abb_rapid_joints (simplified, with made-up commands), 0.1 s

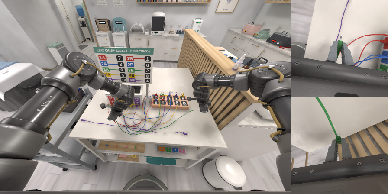R joints 96 31 -126 83 -78 -9 -113, 565 -428 115, 4 -45 -89, 97 -21 15, 12. L joints 98 1 -140 92 -73 3 83, 514 251 95, 4 54 -84, 100 -7 0, 12. Torso joints 851. Base. Head 0 45. Camera 131 0 690, 71 0 -71, 0 -100 0
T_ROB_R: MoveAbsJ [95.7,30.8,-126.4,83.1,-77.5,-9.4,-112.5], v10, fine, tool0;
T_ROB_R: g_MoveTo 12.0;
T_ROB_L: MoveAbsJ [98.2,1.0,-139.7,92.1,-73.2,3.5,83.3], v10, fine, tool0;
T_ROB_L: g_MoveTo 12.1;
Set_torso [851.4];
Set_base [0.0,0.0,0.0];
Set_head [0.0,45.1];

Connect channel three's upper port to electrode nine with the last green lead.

T_ROB_R: MoveAbsJ [96.9,32.5,-123.1,82.9,-76.2,-7.1,-109.3], v150, fine, tool0;
T_ROB_R: g_MoveTo 0.0;
T_ROB_L: MoveAbsJ [99.7,-0.3,-140.1,94.3,-71.8,-0.6,77.2], v150, fine, tool0;
T_ROB_L: g_MoveTo 0.0;
Set_head [0.1,45.1];
